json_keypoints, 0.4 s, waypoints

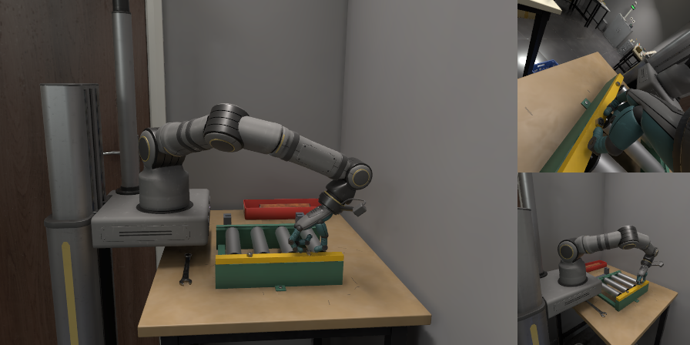R 412 -192 77, 1 0 -100, -100 1 -1, 15, tips 14 20 91, 14 58 92, 5 37 62. Base. Camera 203 -1097 465, 10 97 -21, 100 -10 1
{"arm": {"points": [411.6, -192.3, 196.6, 429.6, -192.4, 76.7, 394.8, -192.1, 76.5], "thumb": [14.3, 20.1, 90.6], "index": [14.0, 58.5, 91.6], "middle": [5.2, 36.6, 61.6]}, "base": [0.0, 0.0, 0.000]}

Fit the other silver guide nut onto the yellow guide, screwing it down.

{"arm": {"points": [411.2, -193.8, 197.3, 420.5, -178.5, 77.4, 403.1, -208.8, 77.3], "thumb": [14.2, 20.1, 90.6], "index": [14.3, 59.4, 91.5], "middle": [5.2, 36.4, 61.4]}, "base": [0.2, 0.0, 0.000]}
